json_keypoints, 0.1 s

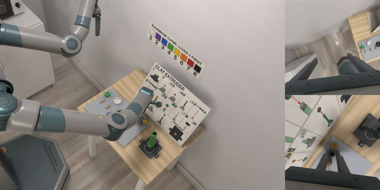R 718 -245 26, 0 0 -100, -75 -66 0, 30. L 675 308 310, 0 0 -100, 0 -100 0, 128. Base. Camera 146 -857 1434, 39 44 -81, 85 -51 13
{"right": {"points": [718.2, -244.6, 145.6, 737.1, -228.2, 25.5, 699.3, -261.1, 25.6]}, "left": {"points": [675.6, 307.9, 430.1, 675.4, 234.1, 310.0, 675.4, 382.1, 310.2]}, "base": [0.0, 0.0, 0.000]}

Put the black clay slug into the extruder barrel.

{"right": {"points": [718.4, -245.2, 146.1, 731.3, -234.0, 26.1, 705.5, -256.5, 26.1]}, "left": {"points": [675.6, 307.9, 430.0, 675.5, 234.0, 310.0, 675.5, 382.0, 310.1]}}
